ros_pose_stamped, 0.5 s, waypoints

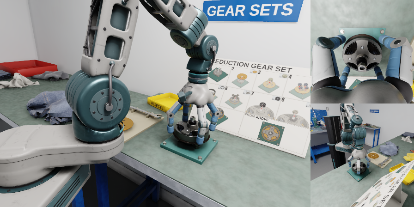R 347 -369 69, 0 0 -100, 94 35 0, 124, tips 0 -72 158, 72 0 158, 0 72 158, -72 0 157. Base. Camera -241 -349 371, 92 17 -36, 20 -98 4
pose: {position: {x: 0.3473, y: -0.3686, z: 0.0688}, orientation: {x: -0.569, y: -0.822, z: -0.001, w: 0.001}}
gripper: {position: 0.1244}
thumb: {thumb_x: 0.0000, thumb_y: -0.0718, thumb_z: 0.1577}
index: {index_x: 0.0720, index_y: 0.0000, index_z: 0.1578}
middle: {middle_x: 0.0000, middle_y: 0.0716, middle_z: 0.1576}
ring: {ring_x: -0.0717, ring_y: 0.0000, ring_z: 0.1573}
base: {forward: 0.0000, left: 0.0000, turn_left: 0.000}

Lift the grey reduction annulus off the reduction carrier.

pose: {position: {x: 0.3471, y: -0.3681, z: 0.0673}, orientation: {x: -0.567, y: -0.824, z: -0.001, w: 0.000}}
gripper: {position: 0.1113}
thumb: {thumb_x: 0.0000, thumb_y: -0.0662, thumb_z: 0.1576}
index: {index_x: 0.0620, index_y: 0.0000, index_z: 0.1577}
middle: {middle_x: 0.0000, middle_y: 0.0665, middle_z: 0.1575}
ring: {ring_x: -0.0651, ring_y: 0.0000, ring_z: 0.1573}
base: {forward: 0.0000, left: 0.0000, turn_left: 0.001}
